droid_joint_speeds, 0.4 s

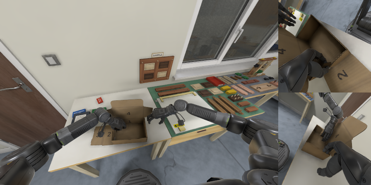R joints 45 58 -68 101 103 -44 -58, 395 -175 113, 4 17 -98, 20 96 17, 61, tips 15 9 124, 24 84 125, 6 85 125, -10 40 66, -22 39 60. L joints 46 32 -70 89 63 -63 -51, 431 108 31, 20 26 -94, 9 95 28, 23, tips 18 -42 122, 21 -56 121, 4 -103 125, -12 -106 122, -27 -103 103. Torso joints 389. Base. Camera 71 -14 708, 73 -11 -67, -15 -99 0

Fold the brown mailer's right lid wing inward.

[0.18, -0.20, 0.20, -0.68, 0.23, -0.36, -0.29, 0.36, 0.000, 0.000, 0.000, 0.000, 0.000, 0.000, 0.000, 0.000, 0.000, 0.000, 0.000, 0.000, 0.000, 0.000, 0.000, 0.00, 0.00, 0.00, 0.00, 0.00, 0.00, 0.00, 0.92, 0.000, 0.000, 0.000, 0.000, 0.000, 0.000, 0.000, 0.000, 0.000, 0.000, 0.000, 0.000, 0.000, 0.000, 0.000, 0.000, 0.000, 0.000, 0.000]
